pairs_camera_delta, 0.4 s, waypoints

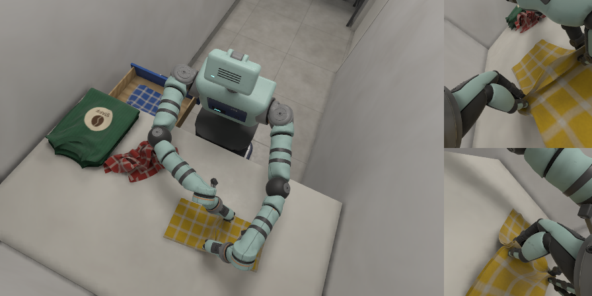R 12 276 1000, -10 45 89, 87 47 -14, 0, tips 12 29 105, 18 41 105, 3 41 106. L -40 380 941, -10 45 89, 96 27 -3, 0, tips 14 -29 105, 18 -42 105, 4 -43 105. Base. Camera 1898, 10 -44 -89

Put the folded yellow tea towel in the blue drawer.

R: position x=+28 y=-93 z=-122 rotation rx=-0.1 ry=+0.4 rz=+1.1 thumb thumb_x=+6 thumb_y=+38 thumb_z=-22 index index_x=-4 index_y=-25 index_z=-15 middle middle_x=+2 middle_y=-14 middle_z=-9 | L: position x=+27 y=-92 z=-123 rotation rx=-1.3 ry=-1.1 rz=-1.4 grip=-1 thumb thumb_x=+5 thumb_y=-39 thumb_z=-24 index index_x=-4 index_y=+27 index_z=-16 middle middle_x=+1 middle_y=+13 middle_z=-8 | base forward=+0 left=+0 turn_left=+0.0
